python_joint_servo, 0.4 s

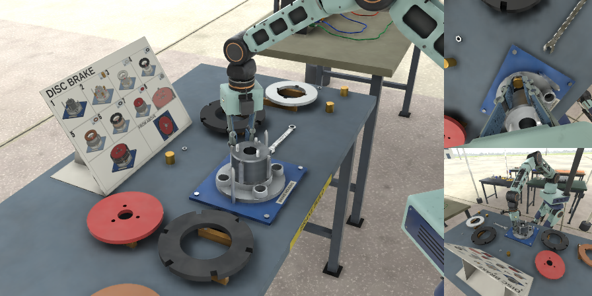R joints -24 57 18 71 -18 55 43, 544 344 67, 0 1 -100, 2 -100 -1, 24. Torso joints 396. Base. Camera -495 655 758, 82 -20 -53, -26 -97 -3
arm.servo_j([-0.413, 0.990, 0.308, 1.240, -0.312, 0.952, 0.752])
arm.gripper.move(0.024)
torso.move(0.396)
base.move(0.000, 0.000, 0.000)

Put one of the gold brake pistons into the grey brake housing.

arm.servo_j([-0.415, 1.016, 0.303, 1.232, -0.314, 0.939, 0.750])
arm.gripper.move(0.016)
